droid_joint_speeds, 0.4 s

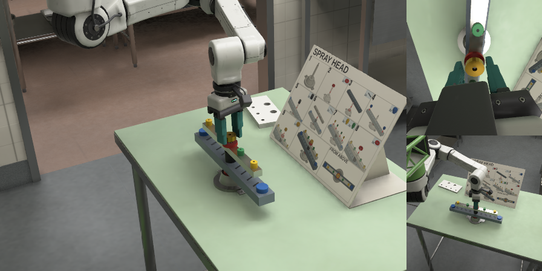R joints -20 93 105 118 -85 -75 157, 619 -219 143, 0 0 -100, 97 26 0, 42. Torso joints 492. Base. Camera -1 -1540 935, 34 81 -47, 91 -41 -6

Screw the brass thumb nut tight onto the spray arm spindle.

[-0.02, -0.08, -0.06, 0.00, 0.04, -0.10, -2.03, 0.55, 0.001, 0.000, 0.000, 0.000]
